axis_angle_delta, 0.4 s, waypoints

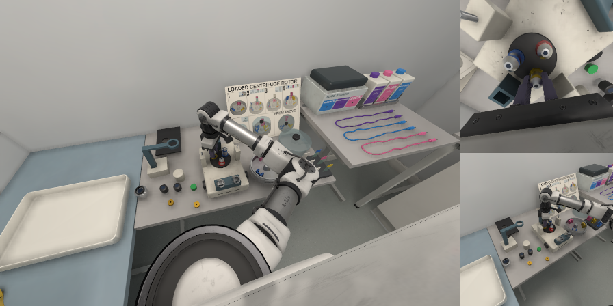R 720 -92 876, 0 0 -100, -82 57 0, 22. Base. Head -17 50. Camera 243 -22 1450, 61 -19 -77, -30 -95 0

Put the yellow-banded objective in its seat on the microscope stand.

rotation: -0.18 0.02 -0.98 0.2; gripper: 3.8
base: 0.0 0.0 0.0
head: 0.1 0.0
